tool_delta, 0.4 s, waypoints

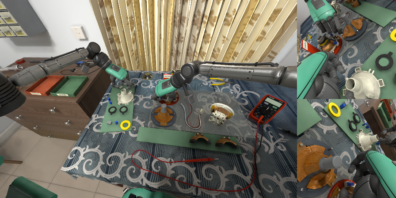R 53 416 373, 12 96 27, -99 11 8, 22, tips 17 21 106, 17 72 107, 6 44 74, -10 40 66, -22 40 59. L -162 395 448, 0 100 0, -97 0 25, 24, tips 17 -20 107, 17 -74 108, 6 -43 74, -10 -40 66, -21 -39 59. Base. Head 18 36. Camera 474, -5 73 68, 100 6 0

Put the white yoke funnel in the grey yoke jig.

R518443461498501501501t500500500i500501500m500500499r500500500l500500500 L500501522500500500500t500500500i500500500m500500499r500500500l500500499 B500500500
